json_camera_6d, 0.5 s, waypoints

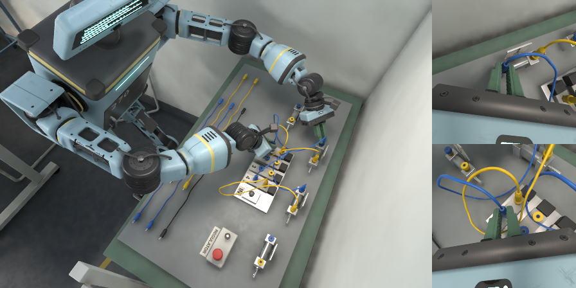R 204 3 998, 63 13 76, 43 76 -48, 11. L 394 -18 1012, 31 91 29, -90 38 -22, 11. Base. Camera 939, -1 -52 -86
{"right": {"position": [0.204, 0.003, 0.998], "rotation": [0.645, -0.632, -0.429, 0.429, 0.764, -0.481], "gripper": 0.011}, "left": {"position": [0.394, -0.018, 1.012], "rotation": [0.304, 0.194, -0.932, -0.901, 0.376, -0.216], "gripper": 0.011}, "base": [0.000, 0.000, 0.000]}

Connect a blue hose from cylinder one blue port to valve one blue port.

{"right": {"position": [0.202, 0.019, 1.021], "rotation": [0.675, -0.624, -0.394, 0.430, 0.766, -0.479], "gripper": 0.000}, "left": {"position": [0.397, -0.016, 1.015], "rotation": [0.311, 0.216, -0.926, -0.902, 0.372, -0.216], "gripper": 0.000}, "base": [0.000, 0.000, 0.000]}
